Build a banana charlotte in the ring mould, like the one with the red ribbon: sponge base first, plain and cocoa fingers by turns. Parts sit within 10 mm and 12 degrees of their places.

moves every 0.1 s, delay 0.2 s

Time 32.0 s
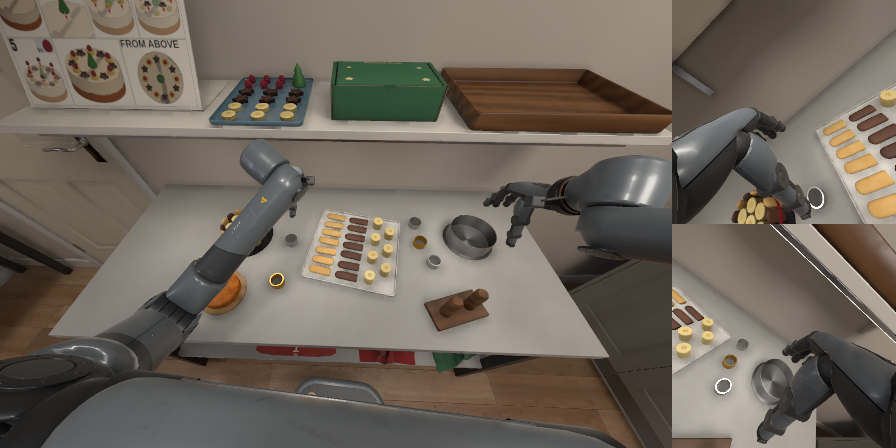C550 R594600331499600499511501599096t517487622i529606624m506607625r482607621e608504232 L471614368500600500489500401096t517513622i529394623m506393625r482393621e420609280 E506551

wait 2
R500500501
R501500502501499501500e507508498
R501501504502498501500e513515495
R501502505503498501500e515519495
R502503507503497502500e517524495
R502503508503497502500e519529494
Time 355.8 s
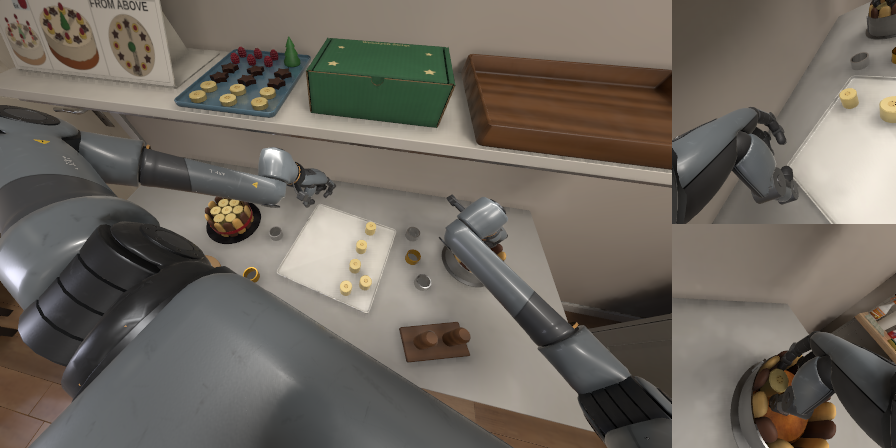C556 R601648331498600500595502531021t516520624i526573625m506544571r487540563e598598234 L485638367500600500428500430019t517478608i526429609m506456575r487460567e398548312 E530556

R501482501
R499478501500499500500t501499500i500498500m500500502r500500501
R490482502499495499500i500497500m500500503r500500502
R478489505498489499500r500500503
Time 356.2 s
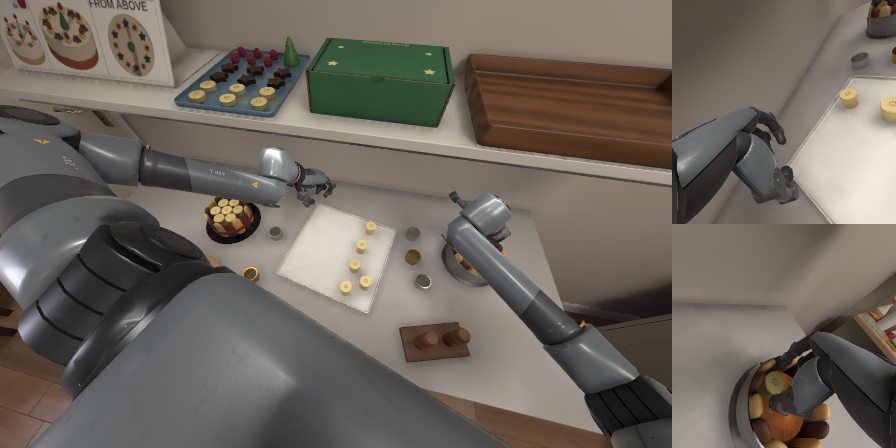C556 R601642331499600500595501531023t516520624i526575625m506544571r487540563e600596235 L485638367500600500428500430019t517478608i526429609m506456575r487460567e397548311 E530556

R461492510496480497500m500500502
R447491515494473495500e495493519
R439493516494469494500e493492523
R437496516495468493500e490493523
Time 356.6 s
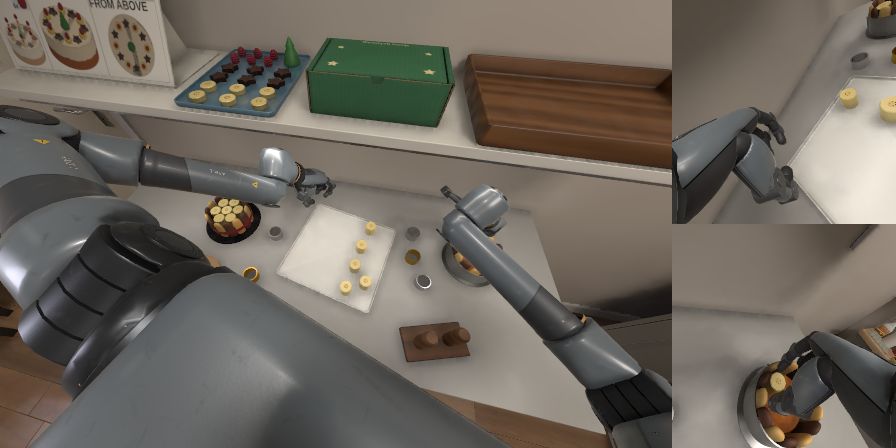C556 R589637334503600495586500552022t517520624i526573625m506544574r487540566e598594240 L485638367500600500428500430019t517478608i526429609m506456575r487460567e397548312 E530556

R437501516496468493500e487494523
R438504515497468493500e485495524
R438508514498468492500e483496522
R438512514499469492500e480496522
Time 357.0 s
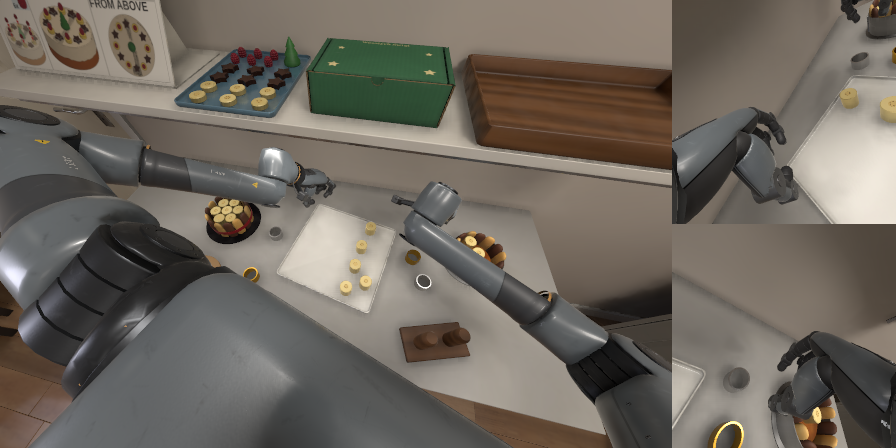C556 R559637342519598493546497589022t517519624i526572625m506544575r487540567e593591251 L485638367500600500428500430019t517478608i526429609m506456575r487460567e398548311 E530556

R440515514501469493500e479496521
R446516512501472494500e480497517
R462512508501480495500
R479508505501489498500
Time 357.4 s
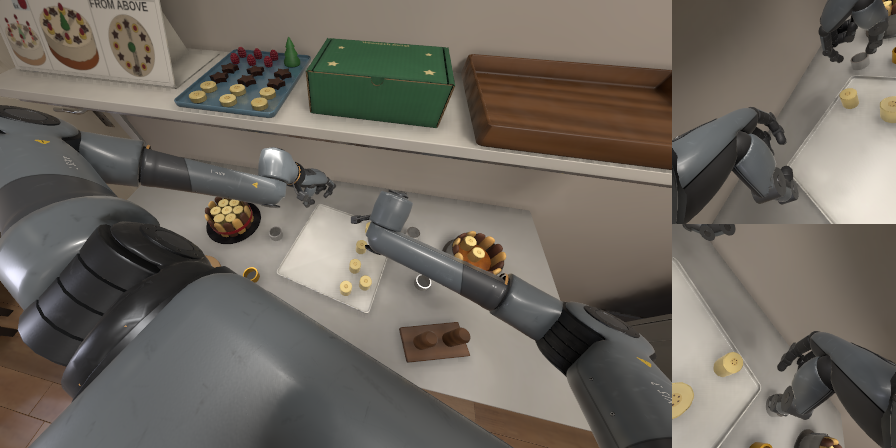C556 R536642348531595503507495600022t517519624i526572625m506544575r487540567e584589260 L485638367500600500428500430019t517478608i526429609m506456575r487460567e398548311 E530556

R492504502501495500500
hold
hold
hold
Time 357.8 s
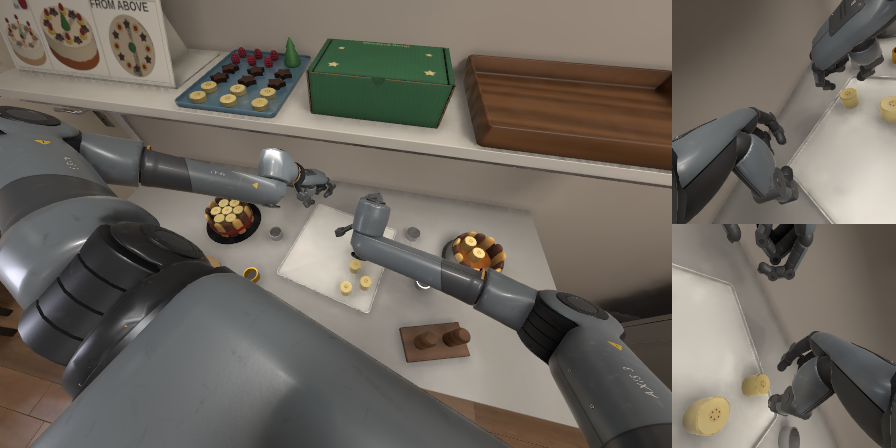C556 R528645350534594509491494599022t517519624i526572625m506544575r487540567e581590261 L485638367500600500428500430019t517478608i526429609m506456575r487460567e398548311 E530556

hold
R501506501t500496500i500505501
R501513501
R501516500i500504500
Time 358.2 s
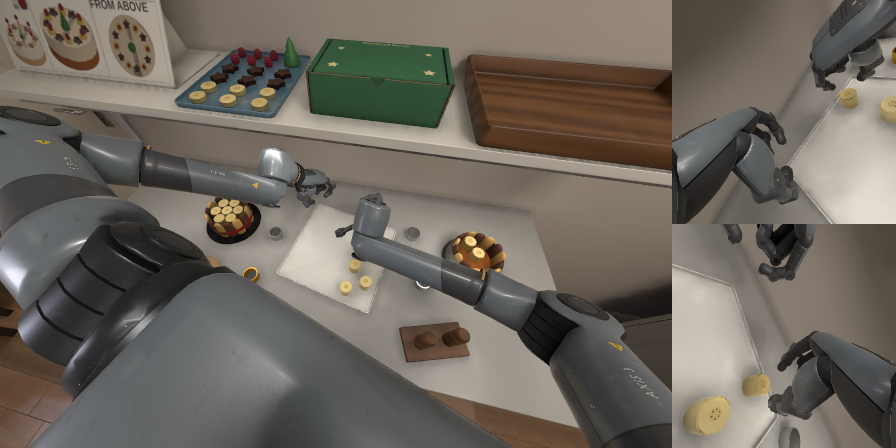C556 R528646350533594509491494599023t517519624i526574625m506544575r487540567e581590261 L485638367500600500428500430019t517478608i526429609m506456575r487460567e398548311 E530556

R501516500
R500514500
R500512500
R500507500
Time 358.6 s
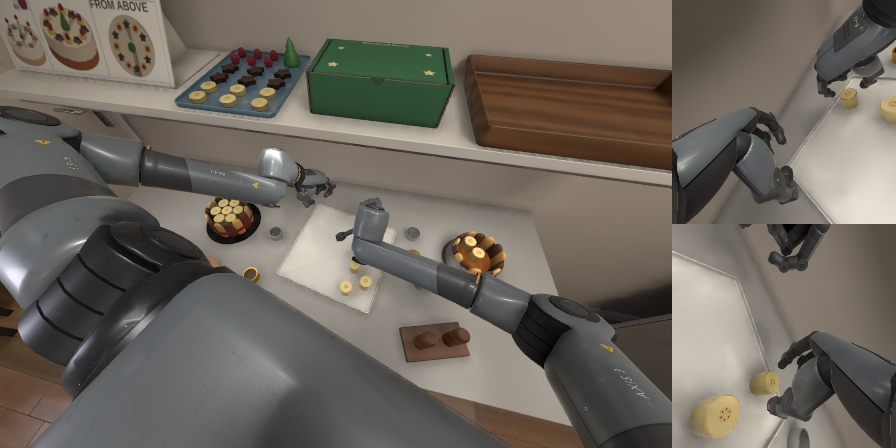C556 R528653350533594509491494599028t517516624i526577625m506544575r487540567e579592260 L485638367500600500428500430019t517478608i526429609m506456575r487460567e398548311 E530556

hold
hold
Rt500505500i500497500
Rt500507500i499495500
hold
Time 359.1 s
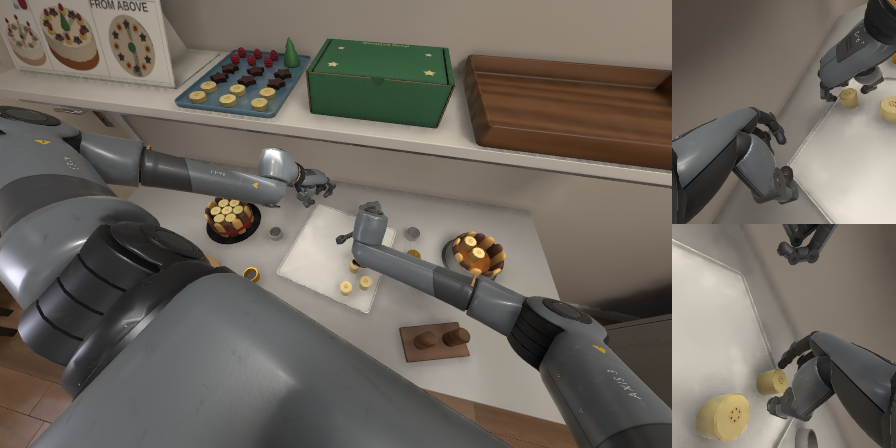C556 R528655351533594509491494599028t517516624i526577625m506544575r487540567e579593260 L485638367500600500428500430019t517478608i526429609m506456575r487460567e398548311 E530556

Rt500505500i499495500
Rt500505500i499495500
Rt500505500i499495500
Rt501502499i500498499
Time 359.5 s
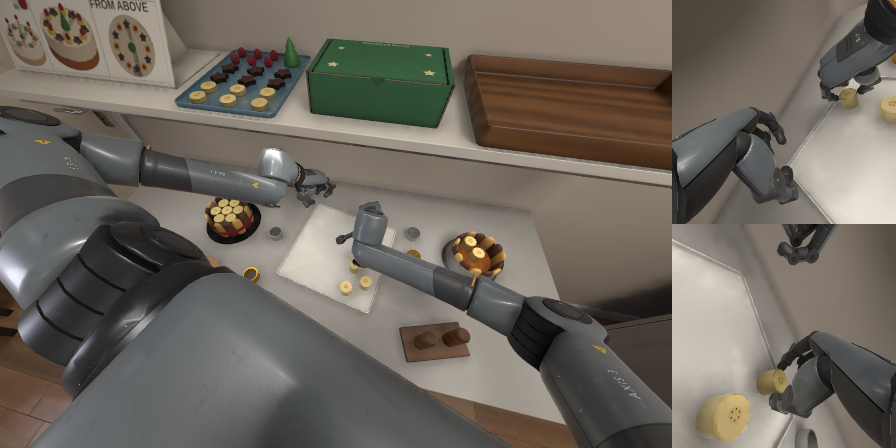C556 R528655351533594509491494599017t517523624i526571625m506544575r487540567e579593260 L485638367500600500428500430019t517478608i526429609m506456575r487460567e398548311 E530556

Rt501502499i500498499m500500498r500500498
hold
Rm500500497r500500498
Rr500500498
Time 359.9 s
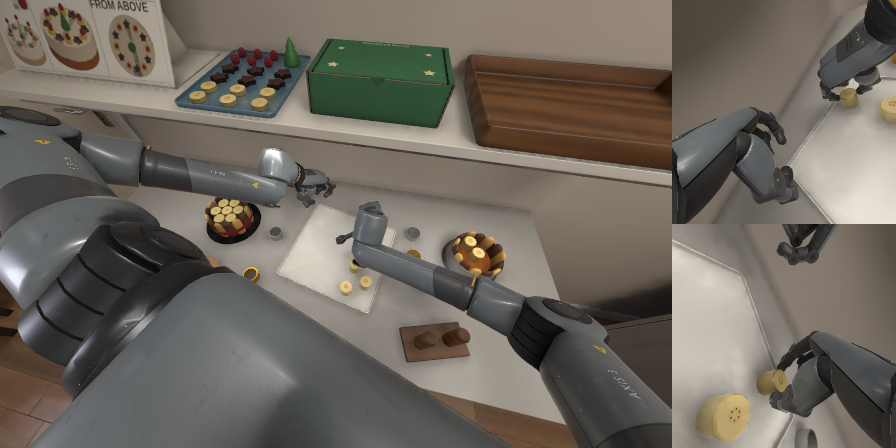C556 R528655351533594509491494599017t517524624i526571625m506544572r487540565e579593260 L485638367500600500428500430019t517478608i526429609m506456575r487460567e398548311 E530556

hold
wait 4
R499496500
R499485500e505494503
R501476500e508490504
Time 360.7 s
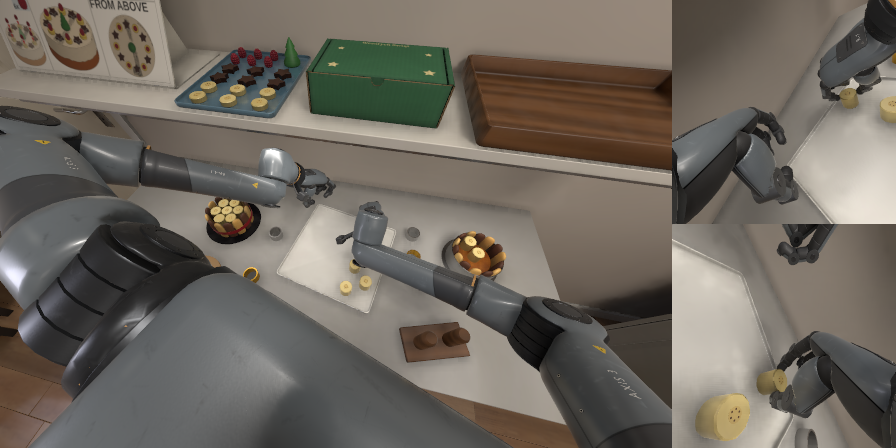C556 R528654351533594509491494599016t517524624i526571625m506544571r487540563e579593260 L485638367500600500428500430019t517478608i526429609m506456575r487460567e398548311 E530556

R504474499e510491502
R510476497e513492499
R526480494e523492491
R544482490e535489481
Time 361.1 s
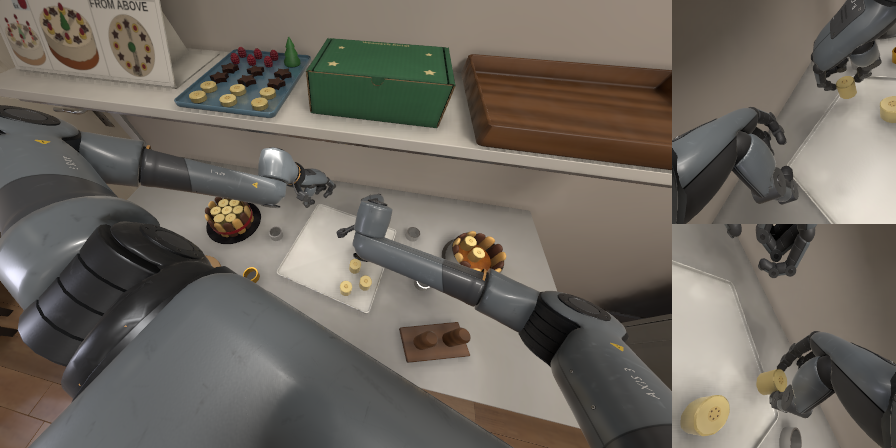C556 R530643350533594509491494599016t517524624i526571625m506544571r487540563e584589261 L485638367500600500428500430019t517478608i526429609m506456575r487460567e398548311 E530556

R556483487e541487473
R561483486e542485468
R563485485500496500500e541481464
R562488486499492500500e538477461
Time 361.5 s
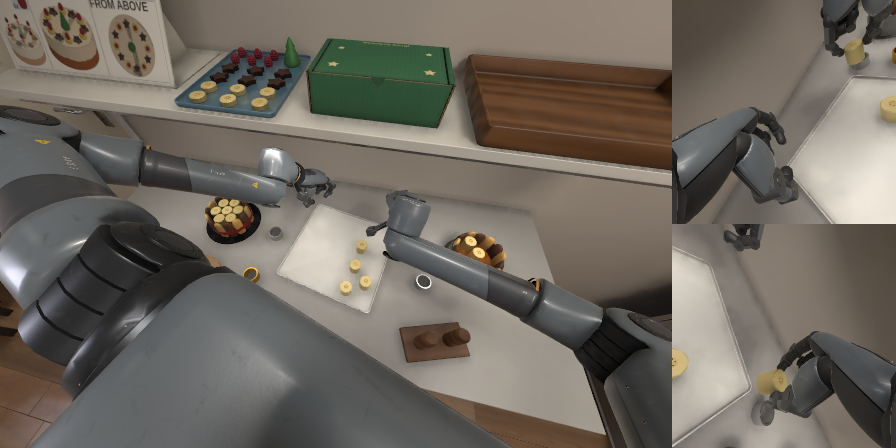C556 R552636345533594509491493599016t517524624i526571625m506544571r487540563e600583250 L485638367500600500428500430019t517478608i526429609m506456575r487460567e397548311 E530556

R562492485499489500500e534474458
R562495485500487500500e529472458
R562498485500486500500e524469461
R563500485500486500500
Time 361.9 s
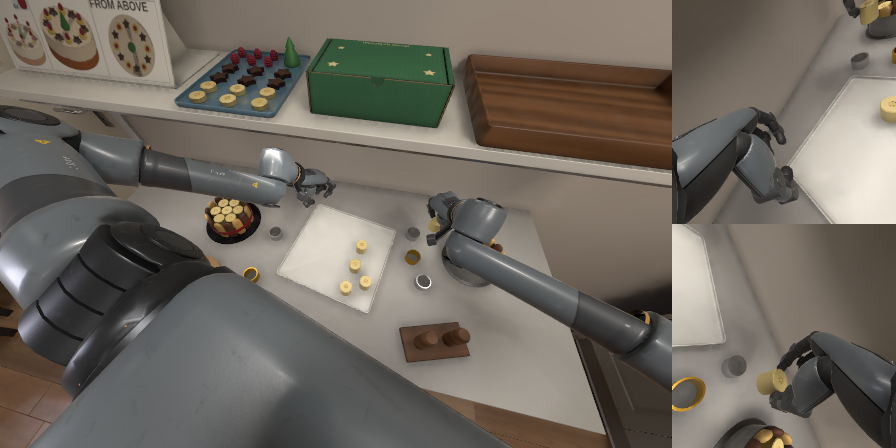C556 R579632338531594514475494597016t517524624i526571625m506544571r487540563e615572231 L485638367500600500428500430019t517478608i526429609m506456575r487460567e398548311 E530556

R560503486500486500500
R555505487500487500500t499502500
R539504492500491500500
R522502496500495500500
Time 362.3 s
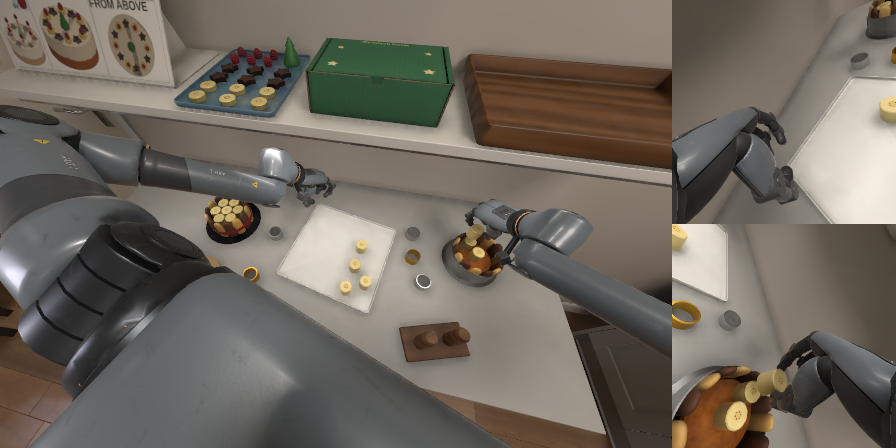C556 R605633332528594520456494589017t517524624i526570625m506544571r487540563e621559219 L485638367500600500428500430019t517478608i526429609m506456575r487460567e397548312 E530556

R509501498
hold
hold
hold
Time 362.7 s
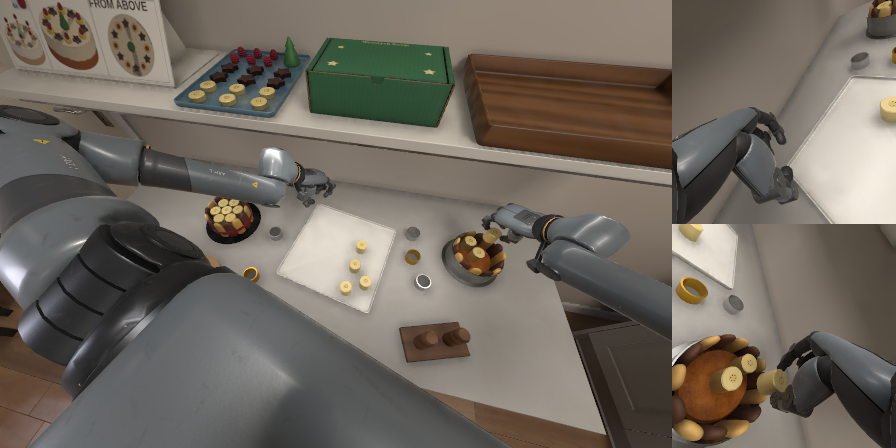C556 R611634331527594522452493587016t516524624i526570625m506544571r487540563e622555218 L485638367500600500428500430019t517478608i526429609m506456575r487460567e398548311 E530556

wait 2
R499501500
hold
R499500500
Rt501503500
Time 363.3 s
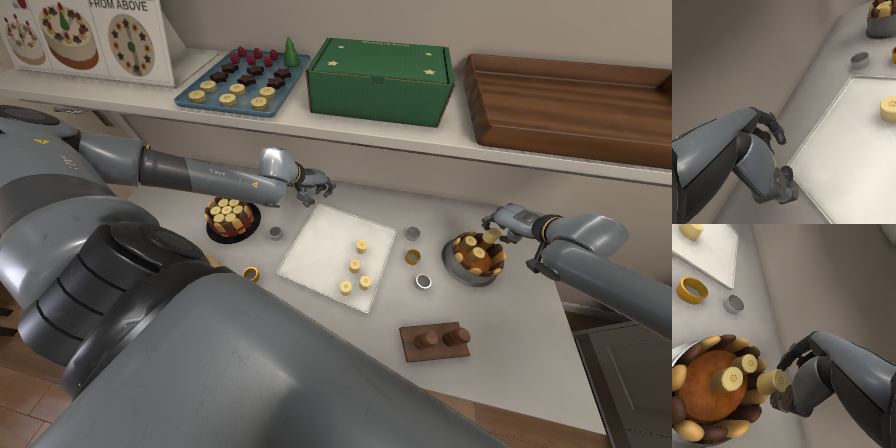C556 R611634331527594522452494587016t516524624i526570625m506544571r487540563e622555219 L485638367500600500428500430019t517478608i526429609m506456575r487460567e398548311 E530556

hold
hold
R500503498499500500500
R500507496
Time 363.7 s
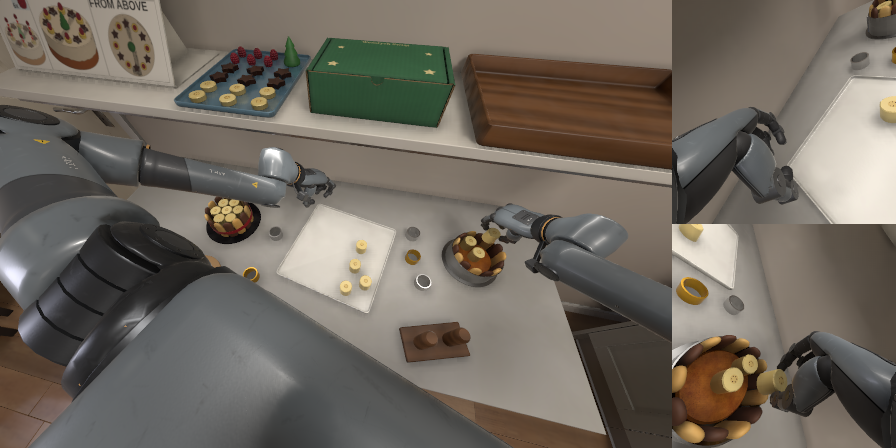C556 R610634331527594521452494587016t516525624i526571625m506544571r487540563e622556219 L485638367500600500428500430019t517478608i526429609m506456575r487460567e397548311 E530556

R500512497499500500500
R500516499
R499517500
R498517501
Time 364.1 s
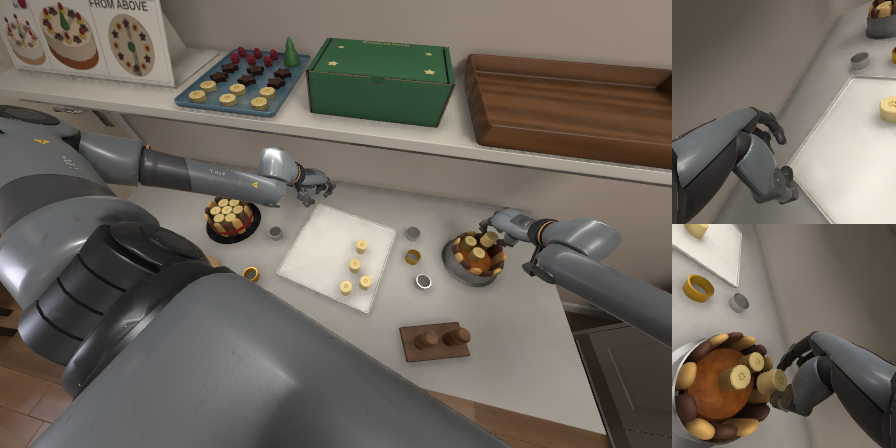C556 R610639330527594520452495587016t516525624i526571625m506544571r487540563e621558219 L485638367500600500428500430019t517478608i526429609m506456575r487460567e397548311 E530556

R498516500
R499513500
R499510500
R500507500
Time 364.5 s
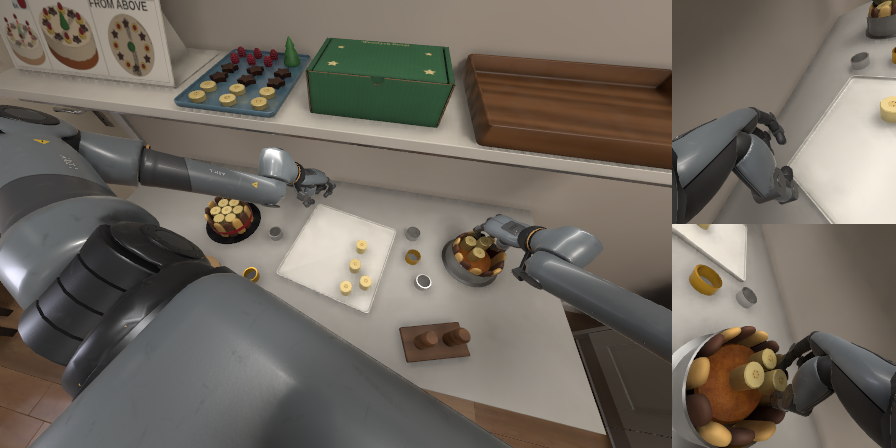C556 R610646330527594520452495588016t516525624i526571625m506544571r487540563e620563220 L485638367500600500428500430019t517478608i526429609m506456575r487460567e397548311 E530556

R500504500
hold
hold
Rt501502499
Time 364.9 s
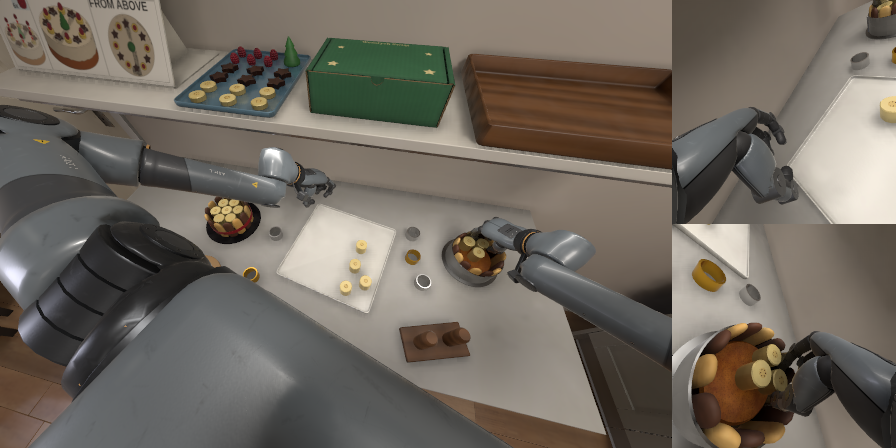C556 R610648330527594520452495587016t516525624i526571625m506544571r487540563e620565220 L485638367500600500428500430019t517478608i526429609m506456575r487460567e397548311 E530556

Rt500501500i500499500
Rt500499500i500501500
Rt500499500i500502500
Rt500498500i500502500
Rt500497500i500503500
